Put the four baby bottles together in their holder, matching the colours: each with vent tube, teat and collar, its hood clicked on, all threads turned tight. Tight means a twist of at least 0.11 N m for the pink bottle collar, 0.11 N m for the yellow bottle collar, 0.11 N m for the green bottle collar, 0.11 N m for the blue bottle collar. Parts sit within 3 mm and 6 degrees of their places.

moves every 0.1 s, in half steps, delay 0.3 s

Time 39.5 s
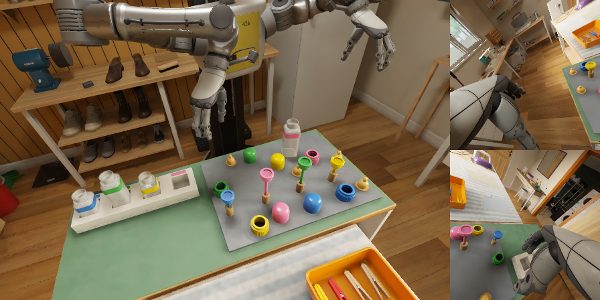C542 R487594382500600500451500413065t512510634i526591635m507591635r489544571e415527403 L603581439500600500432500574103t509510633i525388635m507387635r489387631e647544523

R600504537500472498500
R600504537500474498500
R602504539500474498500
R600506537500474498500
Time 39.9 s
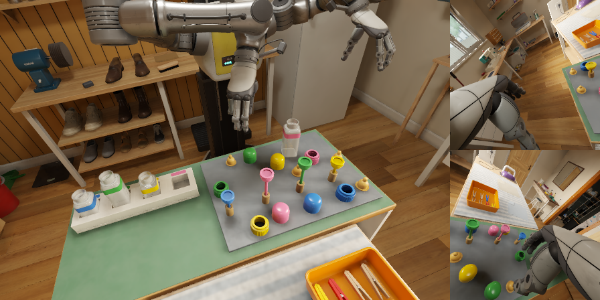C542 R510594390499600500468500405065t512510634i526591635m507591635r489544571e435527398 L603581439500600500432500574103t509510633i525388635m507387635r489387631e647544523

R591516534500476498500e581508503
R579528530500480498500
R551532520500488498500
R521530507500494498500
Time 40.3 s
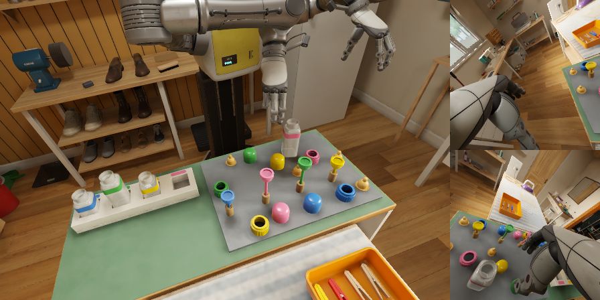C542 R535596399499600500490500400065t512510634i526591635m507591635r489544571e460528397 L603581439500600500432500574103t509510633i525388635m507387635r489387631e647544523

R502520500
hold
hold
R496498503
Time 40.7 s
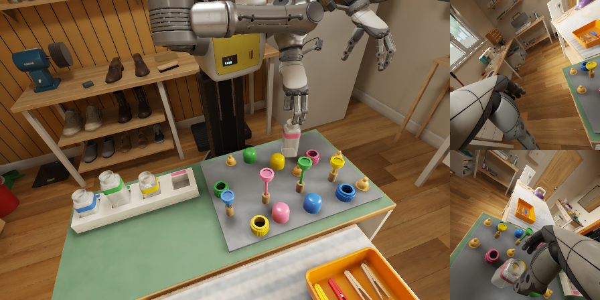C542 R545603403499600500498500400065t512510634i526591635m507591635r489544571e467532397 L604581439500600500432500574103t509510633i525388635m507387635r489387631e647544523

hold
R496504501
R494514501500498500500
R494526501
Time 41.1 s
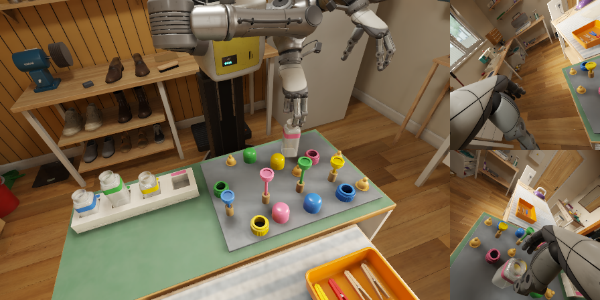C542 R545603403500600500498500400065t512510634i526591635m507591635r489544571e467532397 L603581439500600500433500574103t509510633i525388635m507387635r489387631e647544523

R494536501500498498500t500502500i500499500m500499500
R496542501t501505500i500495500m500495500
R498544502500498500500t501508500i500492500m500492500
R498536502t502510500i500490500m500490500
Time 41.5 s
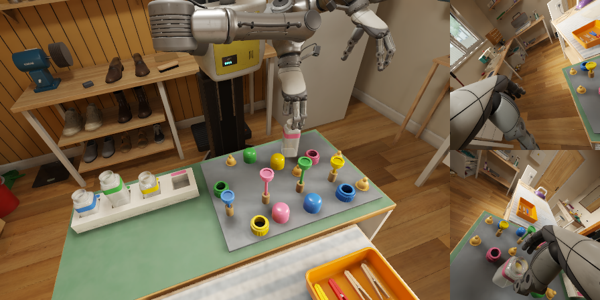C542 R544608403500600500499500400065t512510634i526591635m507591635r489544571e467535396 L603581439500600500432500574103t509510633i525388635m507387635r489387631e647544523

R496526501t501506500i500494500m500497500
R496512501t500504500i500498500m500498499
Rt501512498i499495499m499494498r500500497
Rt501520496i499491498m499490497
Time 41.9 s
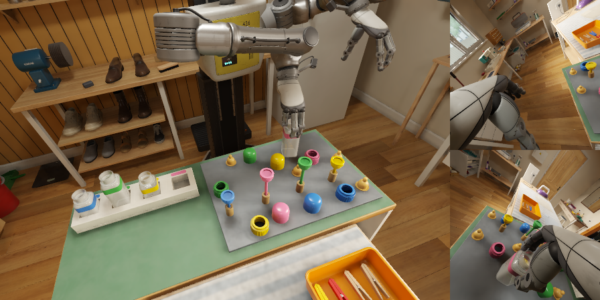C542 R544617403500600500500500400048t513518634i526582635m507582636r489544571e469540395 L603581439500600500432500574103t509510633i525388635m507387635r489387631e647544523

Rt501520496r500500497
Rt501520496i499489499m500489498r500500497
Rt501520496r500500497
R496498501t501520496i499489498r500500497
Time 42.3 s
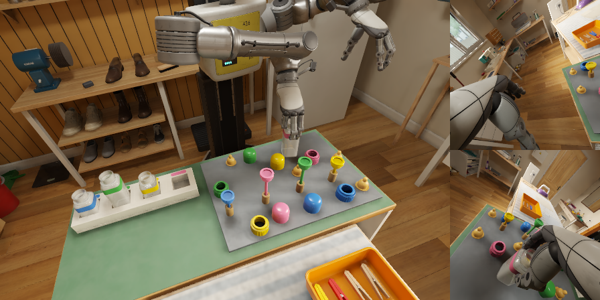C542 R544618403500600500500500400044t514521634i525581635m507581635r489544568e469540395 L603581439500600500432500574103t509510633i525388635m507387635r489387631e647544523

R494500501t501520496r500501497
Rt501521496i499490498r500501497
R496500501t501521496r500501497
Rt501521496r500501498
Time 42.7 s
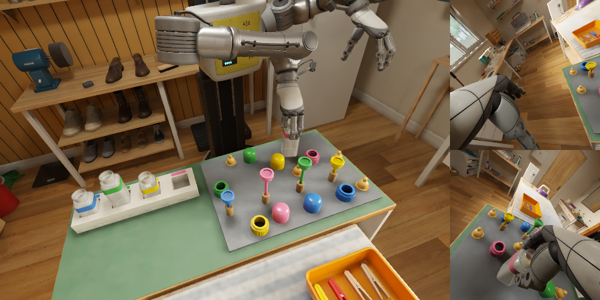C542 R544618403500600500500500400043t514521634i525580635m507580635r489544564e468540395 L603581439500600500432500574103t509510633i525388635m507387635r489387631e647544523

Rt501521495r500501498
R498496500t501521495r500501499
R496484501t500521495
R494462499t500521495
R488436498498498500500t500520496
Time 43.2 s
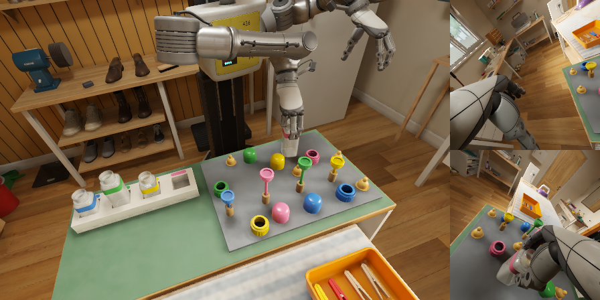C542 R544618403500600500500500400043t514521634i525580635m507580635r489546561e468540395 L603581439500600500432500574103t509510633i525388635m507387635r489387631e647544523

R475422495496494503500t500520496
R456418490494492503500t500520495
R439424484494492503500t500521495
R422440478495492505500t500521495
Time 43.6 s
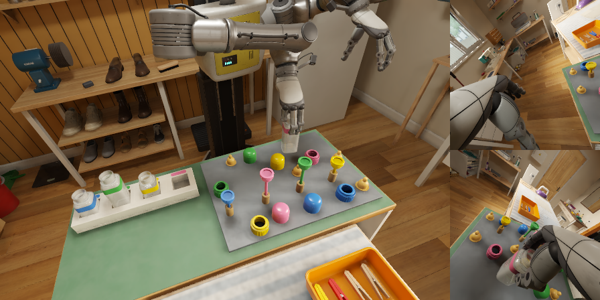C542 R543610402500600499501499400043t514521634i525580635m507580635r489546560e466535396 L603581439500600500433500574103t509510633i525388635m507387635r489387631e647544523

R412456473495490505500t500520496
R406472472495490505500t500520496
R403482470495492505500t500520495
R403492470495492505500t500520495
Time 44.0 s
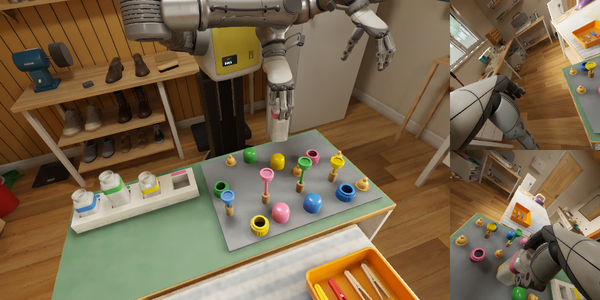C542 R531594398498600495507495400043t514521634i525580635m507580635r489546560e450525398 L603581439500600500433500574103t509510633i525388635m507387635r489387631e647544523

R401498471495492505500t500520495
R401504471495492505500t499520496
R401506469495492505500t499520496
R403510470495492505500t499520496e396512550
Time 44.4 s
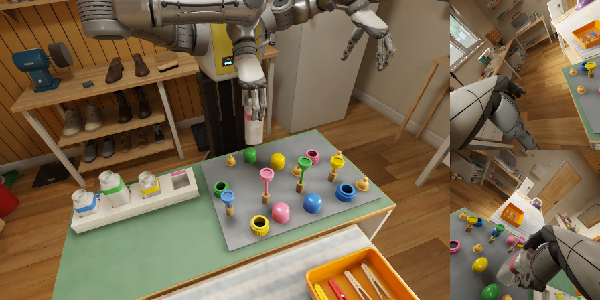C542 R510590391495599490514491401043t514521633i525580635m507580635r489546560e426524401 L603581439500600500433500574103t509510633i525388635m507387635r489387631e647544523

R403514470495492505500t499521496e401512557
R406516472495492505500t499521496e405516561
R406518472495492505500t499521495e412518566
R406520472495492505500t499521495
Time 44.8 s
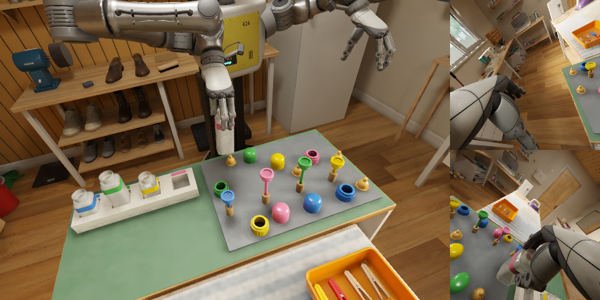C542 R487592383493599485522487403043t514521634i525580635m507580635r489546560e396527414 L603581439500600500433500574103t509510633i525388635m507387635r489387631e647544523

R410526474495492505500t499521495
R420534476495494505500t499520495
R437538482496496503500t499520495
R466534490t499520495
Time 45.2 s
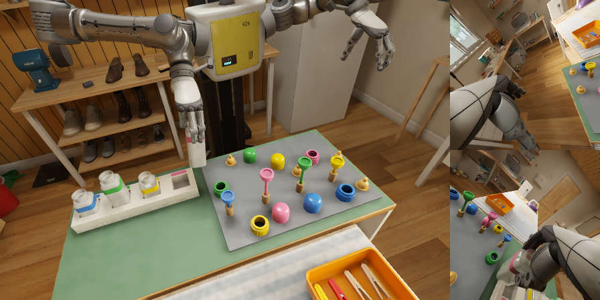C542 R468596377491598482528485405043t514521634i525580635m507580635r489546560e382530425 L603581439500600500433500574103t509510633i525388635m507387635r489387631e647544523

R488522498t499520496
R498510502t499520496
Rt499520496
Rt498521496
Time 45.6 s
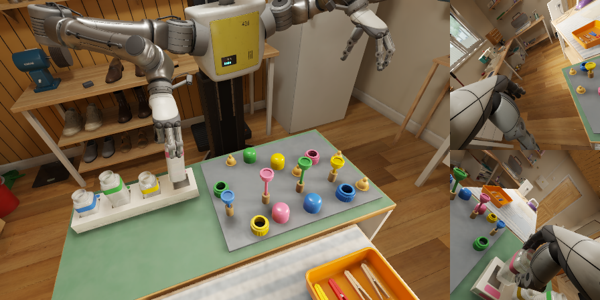C542 R455604373489597479532483407043t514521633i525580635m507580635r489546560e373533435 L603581439500600500432500574103t509510633i525388635m507387635r489387631e647544523

Rt498521496
Rt498521495
Rt498521495
R502496502t498521495
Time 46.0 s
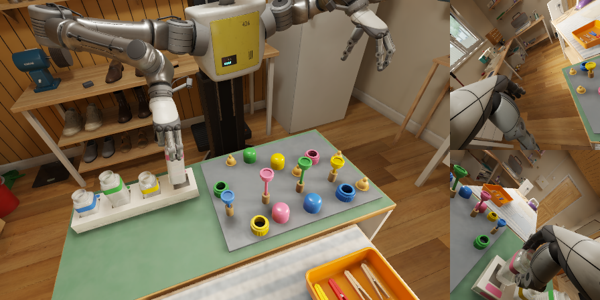C542 R455606373489597479531483407043t514521634i525580635m507580635r489546560e373534435 L603581439500600500433500574103t509510633i525388635m507387635r489387631e647544523

R503496504t498520495
R503498504t498520495
Rt498520495
Rt498520496
Rt498520496
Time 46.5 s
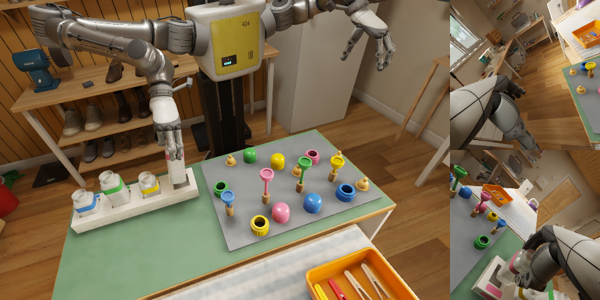C542 R455606373489597479531483407043t514521634i525580635m507580635r489546560e373534434 L603581439500600500432500574103t509510633i525388635m507387635r489387631e647544523

R500506502498498500500t498520496
R500514502t498521495
R503516506t498521495
R506516511t498521495
R508514513t497521496
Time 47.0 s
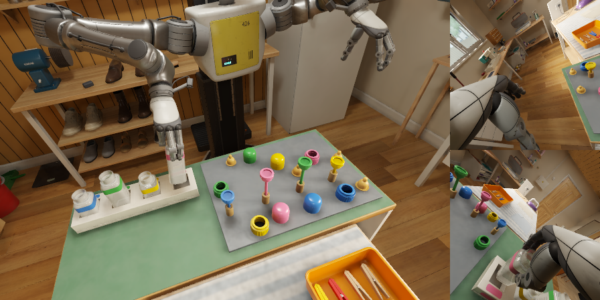C542 R455606373489597478532483407043t514521634i525580635m507580635r489546560e373534434 L603581439500600500432500574103t509510633i525388635m507387635r489387631e647544523

R508512513t497520496
R500512502508500497500t497520495
R490514487519500491500t497521495
R483516476525500489500t497521495
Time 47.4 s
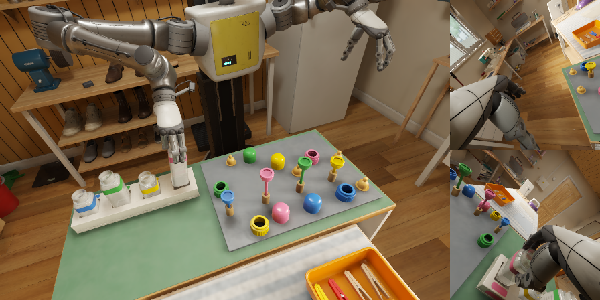C542 R456611375489597478532482407043t514521634i525580635m507580635r489546560e375535432 L603581439500600500432500574103t509510633i525388635m507387635r489387631e647544523

R480518470526500486500t497520496
R487516478521500487500t497520496
R492512487511500492500t497520495
R497506496t497521495
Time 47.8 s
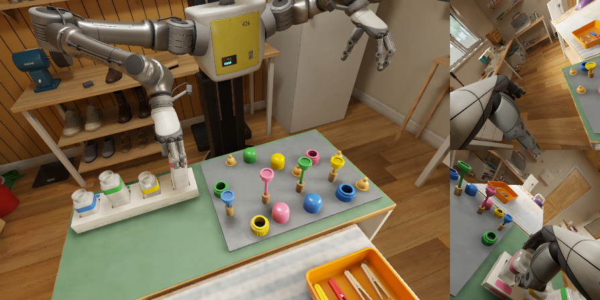C542 R455614372495600492531494405043t514521634i525580635m507580635r489546560e373535433 L603581439500600500433500574103t509510633i525388635m507387635r489387631e647544523

Rt497521495
Rt497521496
Rt497520496
Rt497517497i500492499m500492498
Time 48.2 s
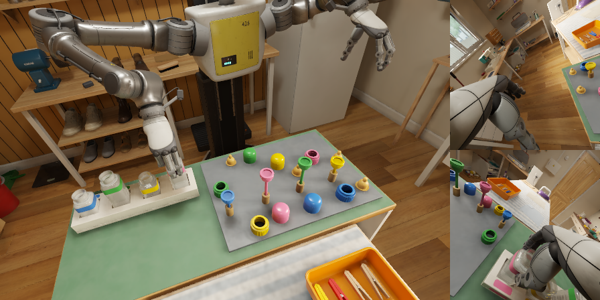C542 R453617369500600500531500405043t514521634i525580635m507580635r489546560e373536433 L603581439500600500432500574103t509510633i525388635m507387635r489387631e647544523

Rt499507499i500497500m500497500
R500498502t500500499i500501500m500501500
Rt500499500
Ri500501500
Rm500501500
Rt500499500i500502500m500502500
R500488502t499495500i500506500m500507500r500499502
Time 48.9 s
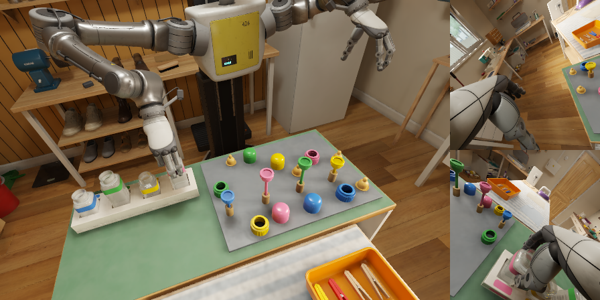C542 R453617369500600499531500405048t513518634i526582635m507582635r489546560e373536433 L603581439500600500432500574103t509510633i525388635m507387635r489387631e647544523

R502474502t499493500i500507500m500507500r500499506
R512456496500502500500t499495500r500499506
R524444487500506500500t500503500i500498500m500498500r500498509
R549452471500510500500t501506500i500495500m500495500e540490452
R571468458500512500500m500495500e561490429
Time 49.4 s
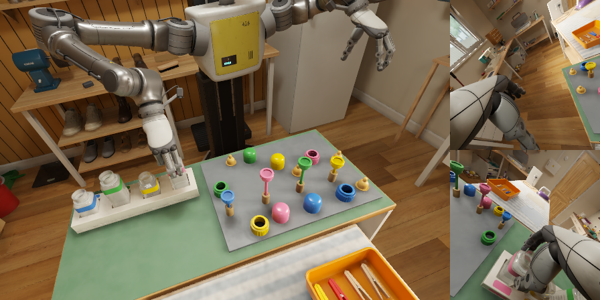C542 R454613369500600499531500405060t512512634i526588635m507589635r489545564e373535434 L603581439500600500432500574103t509510633i525388635m507387635r489387631e647544523

R582490451500514500500t500505500m500498500r500500501e578496417
R584508449500516500500t501512499i499495499m499495499r500500497e584502418
R584518451498516500500t500500501i500499500m500499500r500500499
R582524451498514500500t499497500i500501500r500500501
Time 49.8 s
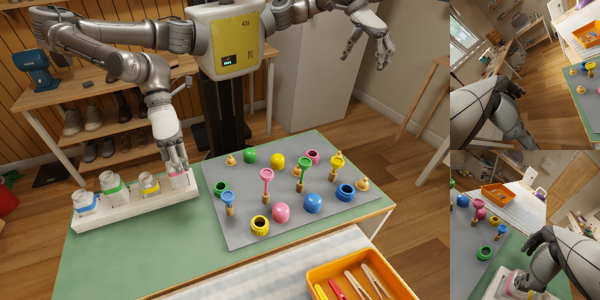C542 R465605362500600500524500403051t513517634i526584635m507584635r489543572e385534421 L603581439500600500432500574103t509510633i525388635m507387635r489387631e647544523

R577528456498512500500
R567532459498510500500m500501500r500500501
R545532474498506498500t500499500
R521528487
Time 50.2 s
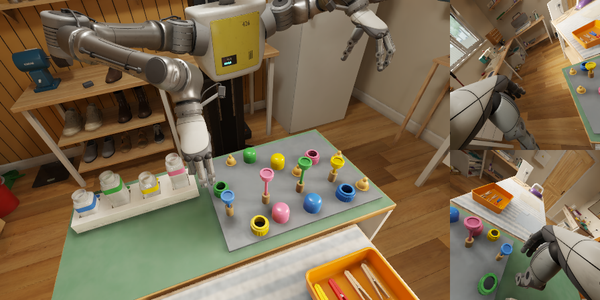C542 R483610350500600501513501401048t513519634i526583635m507583635r489543571e404536406 L603581439500600500433500574103t509510633i525388635m507387635r489387631e647544523

R504516497
R498504502498500500500
hold
hold
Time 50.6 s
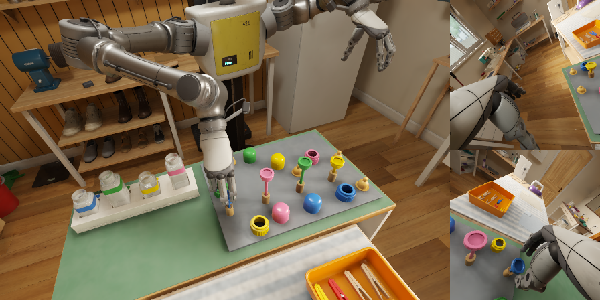C542 R492616345500600501509501400050t513518634i526584635m507584635r489543572e411539401 L603581439500600500433500574103t509510633i525388635m507387635r489387631e647544523

R498508500t500501500i500499500m500499500
R496518501t501504500i500496500m500495500
R496524501t501508500i500492500m500492500
R498522502t502510500i500490500m500490500
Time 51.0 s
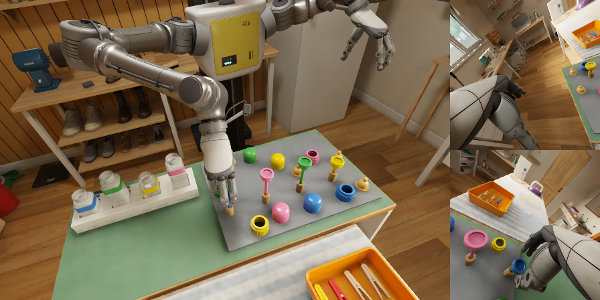C542 R492616345500600500509500400050t513518634i526584635m507584635r489543572e411540401 L603581439500600500432500574103t509510633i525388635m507387635r489387631e647544523

R500514502t502509500m500495500
Rt500503500i500495500m500495500
Rt499500500i500499500m500498500
Rt500506498i499497499m500496498r500500498
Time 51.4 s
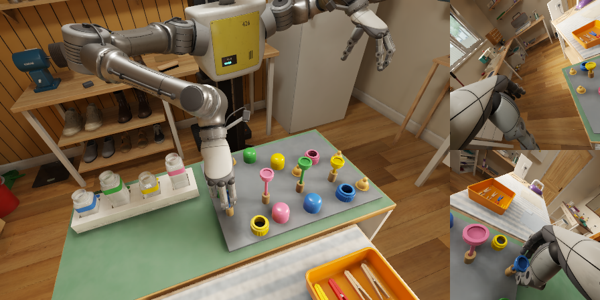C542 R491621345500600500509500400032t515526634i526575635m507574635r489543572e412542400 L603581439500600500432500574103t509510633i525388635m507387635r489387631e647544523

R498498502t501513497i499495499m500495498r500500497
R498486502t501514497i499495499m500494498r500500497
R498470502t501514497i499494499m499493498r500500497
R498448502t501513497i499493498m499492498r500500497
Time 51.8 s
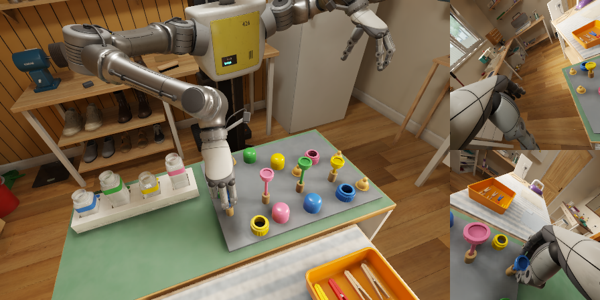C542 R492622345500600500509500400030t515527634i525573635m507573635r489543570e412542400 L603581439500600500432500574103t509510633i525388635m507387635r489387631e647544523

R494434503500502500500t501513497r500500497
R470432504500506500500t501513497r500501497e480468519
R444438503500510500500t501513497r500501497
R418448505500516500500t501514497r500501497
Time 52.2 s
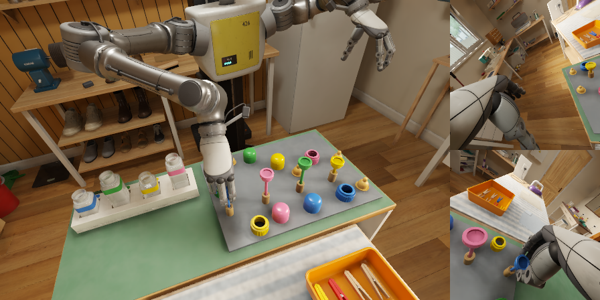C542 R491614345500600500509500400029t515528634i525573635m506573635r489543566e410538402 L603581439500600500433500574103t509510633i525388635m507387635r489387631e647544523

R404460507502518500500t500514497r500501497
R400466505500520500500t500514497
R400468505500520500500t500514497r500501498
R398468507500520502500t500514497r500501499
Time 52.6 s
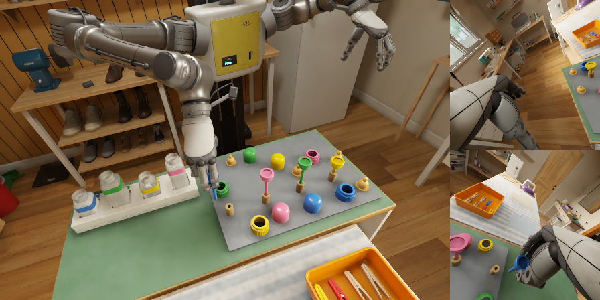C542 R478602345500600500499500400029t515528634i525572635m506572635r489545562e398533410 L603581439500600500433500574103t509510633i525388635m507387635r489387631e647544523

R398468507500520502500t500514497
R400470505500520500500t500514497r500501500
R398470505502520500500t500514497
R398470507502520502500t500514497
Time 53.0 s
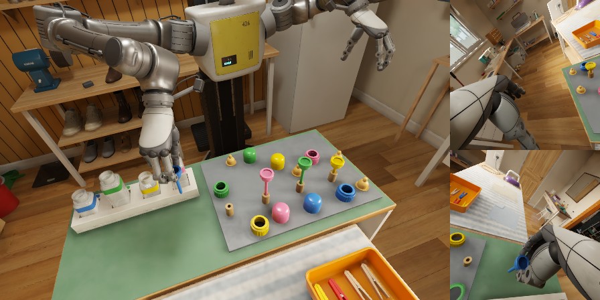C542 R458596346500600500486500401029t515528634i525572635m506572635r489546560e388532418 L603581439500600500432500574103t509510633i525388635m507387635r489387631e647544523

R400468507500520502500t500514497
R400468505500520500500t500514497
R398472507500520500500t500514497
R398476507500520502500t500514497
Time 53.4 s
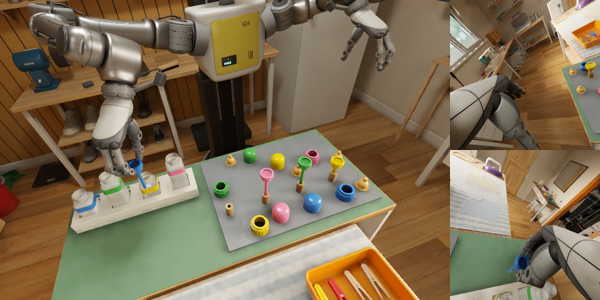C542 R433589347500600500470500405029t515528634i525572635m506572635r489547560e375532432 L603581439500600500433500574103t509510633i525388635m507387635r489387631e647544523

R398482507500520502500t500514496
R398494505500520502500t499514496
R402508507498518502500t499514496
R420530506498516500500t499514497
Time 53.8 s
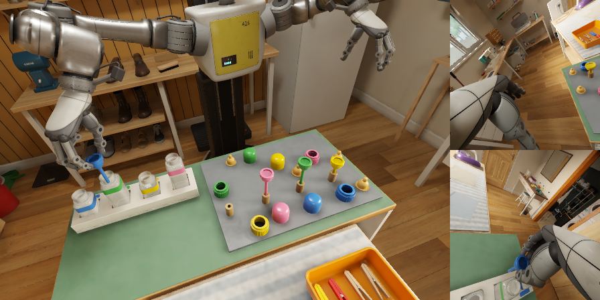C542 R411584348500600500456500410029t515528634i525572635m506572635r489547560e369533442 L603581439500600500432500574103t509510633i525388635m507387635r489387631e647544523

R442548506500514500500t499514497
R470546504500510502500t499514497
R492534503t499514497
R501516504t499514497
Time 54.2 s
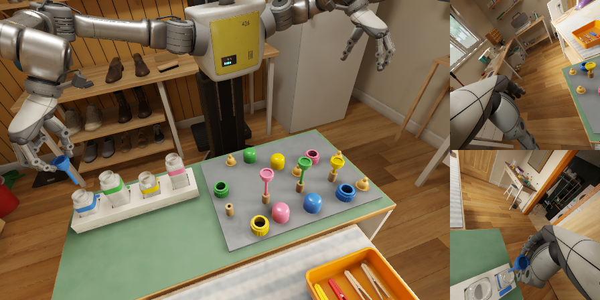C542 R392588348501600500445500417029t515528634i525572635m506572635r489547560e365533448 L603581439500600500432500574103t509510633i525388635m507387635r489387631e647544523

R501502504t499514497
Rt499514496
Rt499514496
R502500502t499514496m501493498
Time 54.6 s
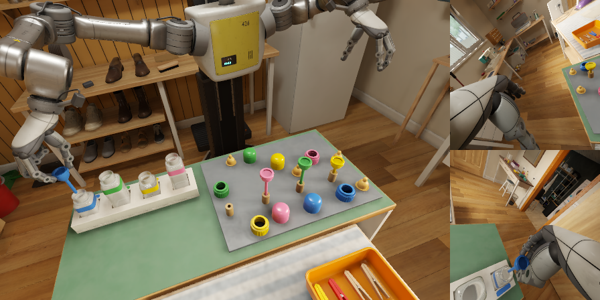C542 R389595349500600500442500418029t515527634i525572635m506572635r489547560e365534448 L603581439500600500432500574103t509510633i525388635m507387635r489387631e647544523

R500514502501500496500t498514497
R498530502505500493500t498514497
R497550504t498514497
R500564502t498514496
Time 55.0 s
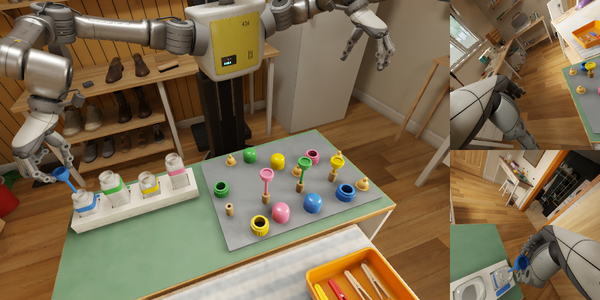C542 R389596349500600500442500418029t515528634i525572635m507573636r489547560e365534448 L603581439500600500433500574103t509510633i525388635m507387635r489387631e647544523

R500564502t498514496
R503552504t498514496
R501538504t498514497
R501526504t498514497
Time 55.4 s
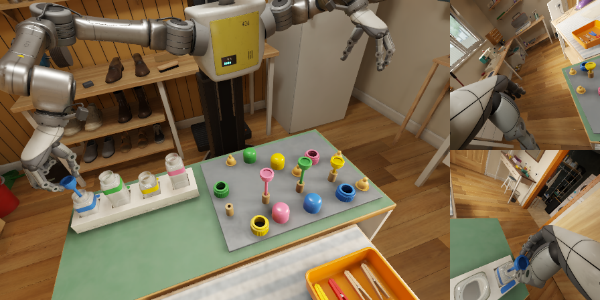C542 R389608349503600503442504418029t515527634i525572635m507573636r489547560e366535445 L603581439500600500433500574103t509510633i525388635m507387635r489387631e647544523

Rt498514497
R503502504t498514496
Rt498514496
Rt498514496
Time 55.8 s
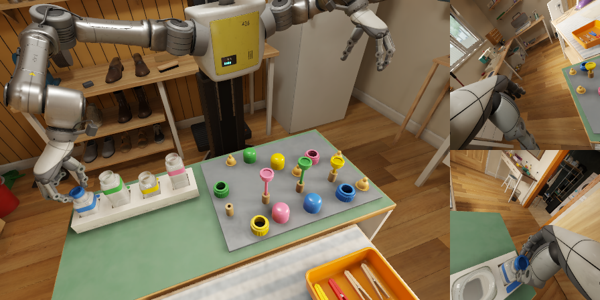C542 R389616349503600503442504418029t515527634i525572635m507573636r489547560e367536444 L603581439500600500432500574103t509510633i525388635m507387635r489387631e647544523

R500498502t499510498i500496499m499495498
R500496502t499504500i500499500m500498500
Rt500499500i500501500m500501500
hold
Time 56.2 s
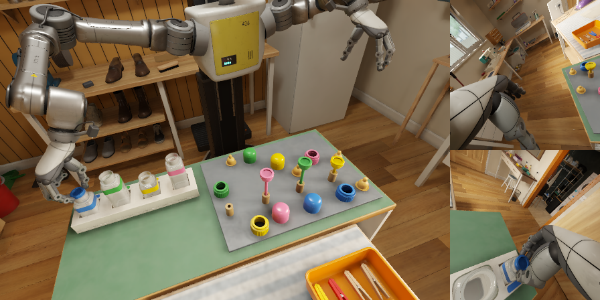C542 R389616349503600502442503418029t515527634i525572635m507573636r489547560e367536444 L603581439500600500432500574103t509510633i525388635m507387635r489387631e647544523

Ri500501500m500501500
Rt500499500i500501500m500501500
R502494502t500497500i500503500m500503500
R502482502t499493500i500507500m500508500r500499503
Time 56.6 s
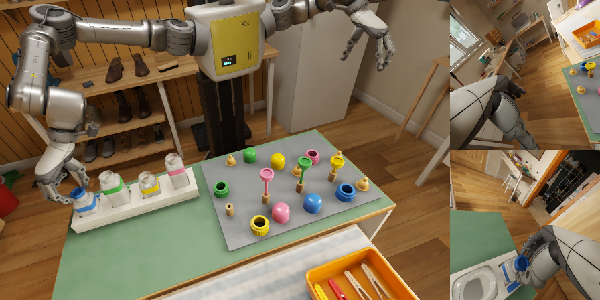C542 R389616349503600503442504418032t514525634i526574635m507574636r489547560e367536444 L603581439500600500433500574103t509510633i525388635m507387635r489387631e647544523

R506466503500498500500i500508500m500508500r500497506
R523446505500494500500r500497507
R543432506500490500500r500498507
R570434509500486500500
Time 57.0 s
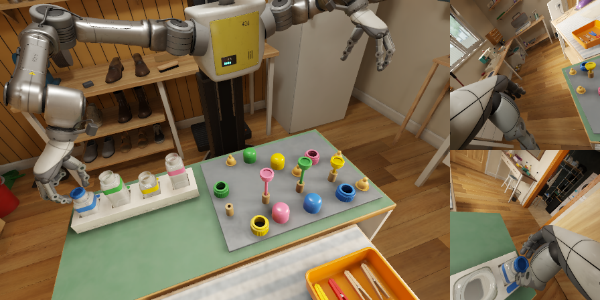C542 R389612349503600503443504418045t514520634i526580635m507581636r489545563e366535445 L603581439500600500432500574103t509510633i525388635m507387635r489387631e647544523

R592450510498482500500r500500503
R604468510498482500500
R606480510500482500500
R608488512500482500500
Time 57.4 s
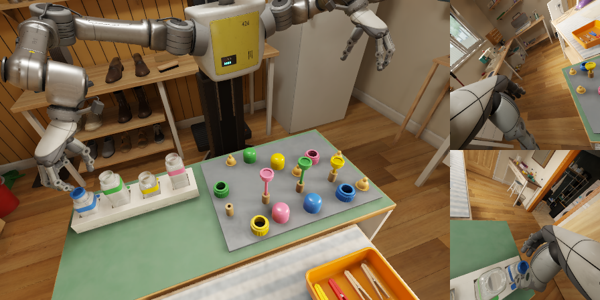C542 R400601350502600502450503414048t513518634i526583635m507583636r489543570e367534445 L603581439500600500432500574103t509510633i525388635m507387635r489387631e647544523

R608494512500484500500i500501500
R608496512500484500500
R608498512500482500500e541496446
R610500512500482500500
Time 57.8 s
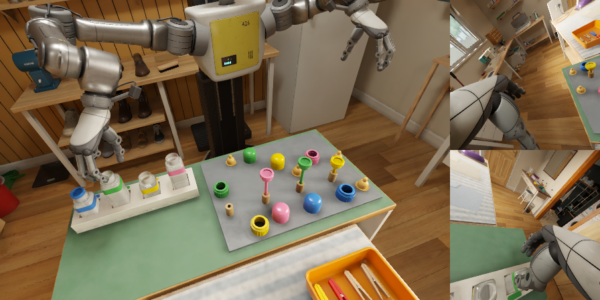C542 R427597352502600502463502407049t513518634i526583635m507583636r489543571e372534435 L603581439500600500432500574103t509510633i525388635m507387635r489387631e647544523

R608498512498482500500
R608500512498482498500
R608500512500482498500
R608498512500482500500
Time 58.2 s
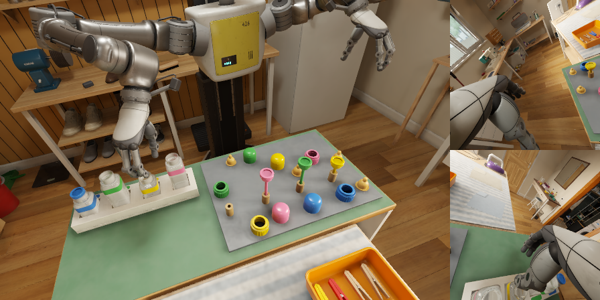C542 R450597354501600501475501403049t513518634i526584635m507583636r489543571e382534424 L603581439500600500432500574103t509510633i525388635m507387635r489387631e647544523

R606498510500484500500
R606500510500484498500e574500448
R608500512498482498500e576498452
R608498512498482500500e579498455
